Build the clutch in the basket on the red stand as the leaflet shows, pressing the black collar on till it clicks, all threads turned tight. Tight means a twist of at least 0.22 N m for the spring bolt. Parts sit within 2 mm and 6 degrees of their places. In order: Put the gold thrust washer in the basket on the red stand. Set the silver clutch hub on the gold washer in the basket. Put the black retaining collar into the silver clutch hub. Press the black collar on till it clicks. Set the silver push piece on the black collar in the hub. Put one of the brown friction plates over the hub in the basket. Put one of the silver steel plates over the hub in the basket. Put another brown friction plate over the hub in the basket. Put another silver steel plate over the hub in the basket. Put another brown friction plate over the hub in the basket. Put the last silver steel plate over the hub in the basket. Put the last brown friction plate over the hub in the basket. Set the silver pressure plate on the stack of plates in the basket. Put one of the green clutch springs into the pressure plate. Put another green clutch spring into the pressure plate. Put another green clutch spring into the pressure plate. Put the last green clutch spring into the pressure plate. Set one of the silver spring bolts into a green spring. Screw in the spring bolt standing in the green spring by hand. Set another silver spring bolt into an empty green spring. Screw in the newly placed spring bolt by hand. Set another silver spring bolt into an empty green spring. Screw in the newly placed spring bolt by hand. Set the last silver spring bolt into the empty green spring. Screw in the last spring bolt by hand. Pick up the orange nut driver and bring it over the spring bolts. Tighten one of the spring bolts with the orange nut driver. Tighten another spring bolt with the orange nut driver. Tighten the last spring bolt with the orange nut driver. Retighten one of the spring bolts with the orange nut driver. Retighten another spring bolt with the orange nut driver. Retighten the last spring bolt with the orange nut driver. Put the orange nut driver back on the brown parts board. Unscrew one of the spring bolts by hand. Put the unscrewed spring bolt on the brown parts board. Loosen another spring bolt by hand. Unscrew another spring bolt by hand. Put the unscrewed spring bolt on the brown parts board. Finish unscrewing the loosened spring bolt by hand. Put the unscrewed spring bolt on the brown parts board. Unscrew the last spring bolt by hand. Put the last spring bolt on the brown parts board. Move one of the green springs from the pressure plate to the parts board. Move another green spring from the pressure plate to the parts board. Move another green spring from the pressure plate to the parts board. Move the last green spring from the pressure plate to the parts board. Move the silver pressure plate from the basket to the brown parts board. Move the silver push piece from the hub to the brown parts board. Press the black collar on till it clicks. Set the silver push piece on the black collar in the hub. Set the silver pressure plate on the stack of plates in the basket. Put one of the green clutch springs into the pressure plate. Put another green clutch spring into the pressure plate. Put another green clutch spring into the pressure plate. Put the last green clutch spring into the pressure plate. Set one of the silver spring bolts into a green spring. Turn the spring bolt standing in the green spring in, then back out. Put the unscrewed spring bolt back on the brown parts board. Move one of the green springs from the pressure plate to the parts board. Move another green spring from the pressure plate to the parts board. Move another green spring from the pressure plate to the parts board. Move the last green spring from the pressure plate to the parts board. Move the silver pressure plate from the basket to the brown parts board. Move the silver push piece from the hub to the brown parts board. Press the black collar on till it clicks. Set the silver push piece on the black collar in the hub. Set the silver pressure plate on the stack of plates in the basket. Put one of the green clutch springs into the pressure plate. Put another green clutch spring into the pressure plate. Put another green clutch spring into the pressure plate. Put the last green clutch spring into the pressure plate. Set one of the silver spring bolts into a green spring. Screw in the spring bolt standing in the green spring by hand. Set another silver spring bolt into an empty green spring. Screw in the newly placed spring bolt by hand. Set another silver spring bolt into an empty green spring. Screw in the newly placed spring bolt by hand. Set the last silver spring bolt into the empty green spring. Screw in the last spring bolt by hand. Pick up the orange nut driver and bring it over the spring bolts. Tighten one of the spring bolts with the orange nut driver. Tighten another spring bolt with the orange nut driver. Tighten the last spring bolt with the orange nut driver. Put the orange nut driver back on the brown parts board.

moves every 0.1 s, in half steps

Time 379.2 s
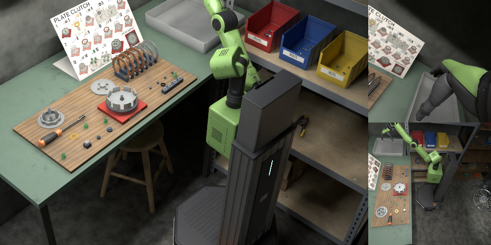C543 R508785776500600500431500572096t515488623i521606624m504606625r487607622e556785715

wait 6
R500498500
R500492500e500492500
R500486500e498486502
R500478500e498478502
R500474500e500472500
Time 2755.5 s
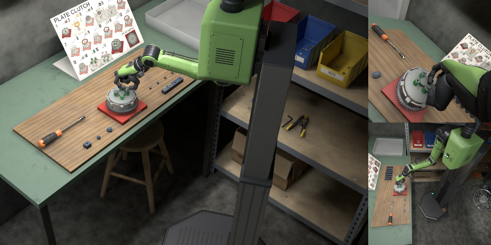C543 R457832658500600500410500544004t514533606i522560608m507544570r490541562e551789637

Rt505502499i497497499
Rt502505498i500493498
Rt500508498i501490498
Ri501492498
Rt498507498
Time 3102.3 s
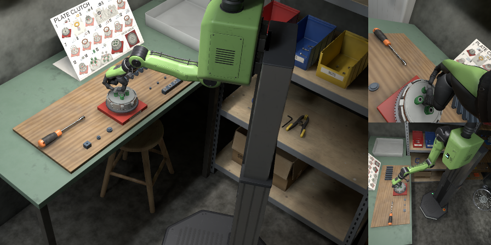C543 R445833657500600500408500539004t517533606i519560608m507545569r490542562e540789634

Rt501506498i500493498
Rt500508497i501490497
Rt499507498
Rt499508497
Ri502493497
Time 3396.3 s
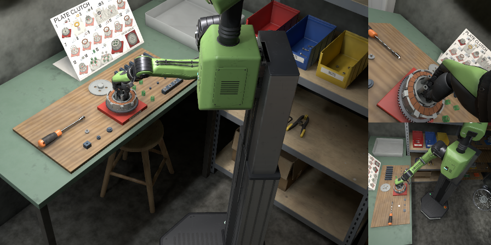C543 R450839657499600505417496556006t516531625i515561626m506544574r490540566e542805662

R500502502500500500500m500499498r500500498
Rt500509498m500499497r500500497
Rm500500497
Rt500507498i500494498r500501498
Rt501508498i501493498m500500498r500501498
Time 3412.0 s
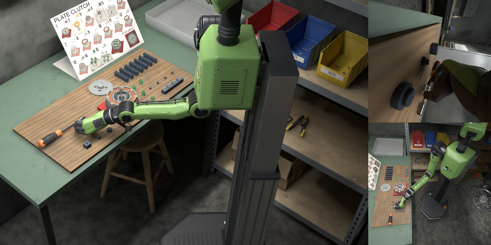C543 R411853625432547556437500423007t515531624i515563625m507544574r490540567e530817621

hold
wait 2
R502500498
R502498498t500504500i500497500
R502498498t500505500i500496500
R500498500502500500500
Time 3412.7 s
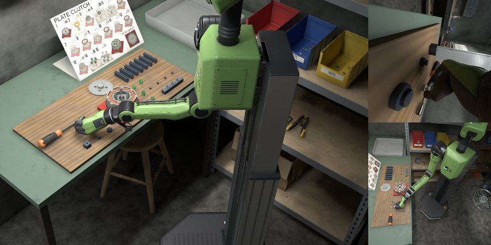C543 R411853624432547556437500423004t515534624i515561625m507544574r490540567e530817621

R500500500t500504500i501496500
R500500500t500504500i501496500
R500500500500500500500t500504500i501496500
Rt500504500i500496500
Rt500501500i500499500
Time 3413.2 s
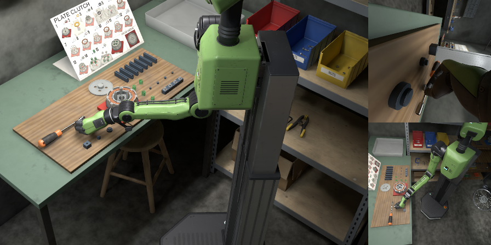C543 R411853624432547556437500422000t515538625i516557626m507544574r490540567e530817621

Rt500505498i500496498m500500499r500500498
Rt501507497i501493497m500500497r500500497
Rr500500497
Rt500507498i501493498m500500497r500500497
Rm500500497r500500497
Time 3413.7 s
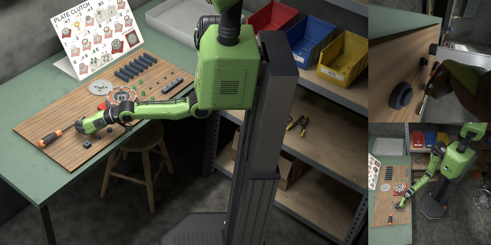C543 R411853625432547556437500422000t515539624i516556625m507544571r490540563e530817621

Rm500500497r500500497
hold
Rt501507498m500500497r500501497
hold
hold
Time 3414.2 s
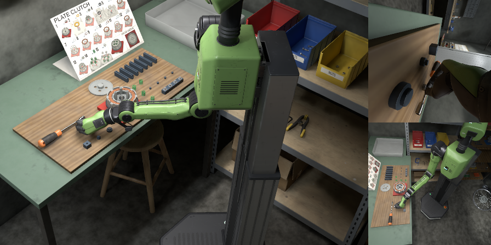C543 R411853625432547556437500422000t515539624i516556625m507544567r490541558e530817621

R502492498m500500497r500501499
R506486496498500498500
R508484494494502496500
R510488491490504493500
R510492491487506489500
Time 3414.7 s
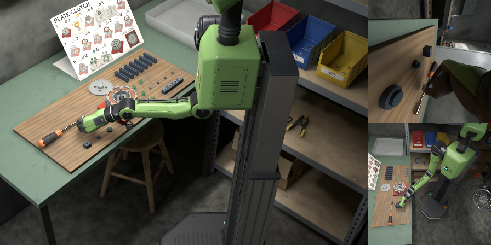C543 R413850623435552555435499424000t515540624i516556625m507544564r490542558e531817620

R510492491485508487500
R510492491483508485500
R510496491485508485500
R510496491485508485500
R510496491485508485500
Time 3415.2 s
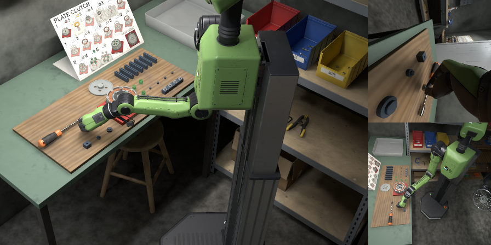C543 R416849621446567551430498429000t515540624i516556625m507544564r490542558e530817619

R510496491485510485500
R510500491485510485500
R510500491487510485500
R508500492487508485500
R508500494489508487500
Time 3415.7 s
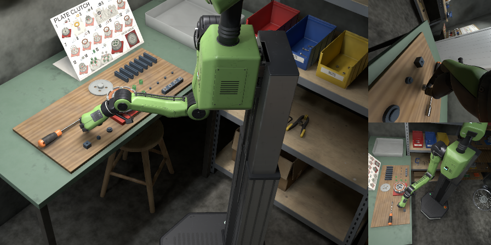C543 R419850618460579546424499435000t515540624i516556625m507544564r490542558e527817618

R506500496491506490500
R504500498496504494500
hold
hold
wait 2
R500504500
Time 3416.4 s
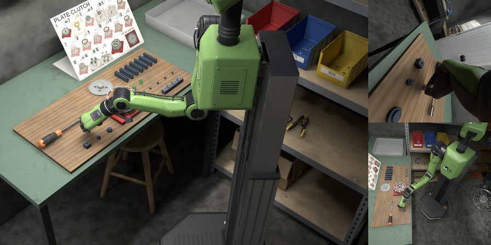C543 R420850618464582544422500437000t515540624i516556625m507544564r490542558e526816618

R500508500
R498510502
R496508504
R494506504
R494504506500502500500
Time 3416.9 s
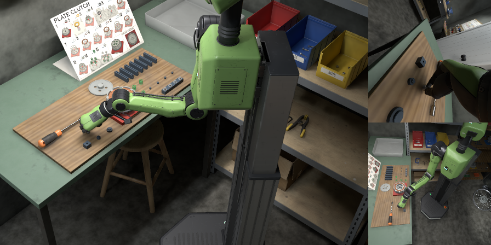C543 R419852619464582545422500437000t515540624i516556625m507544564r490542558e526816618

R494504508
R492506508
R492506508500502500500
R492506508
R492506508500502500500
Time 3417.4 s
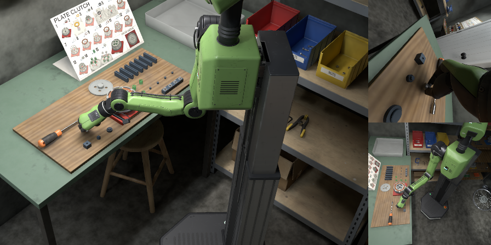C543 R417853621465582545421500439000t515540624i516556625m507544564r490542558e524816620

R492506508
R494504508500502500500
R494504506
Rt502504499i501495499m500500501
R498502502t501504499i500496499m500500502r500500501
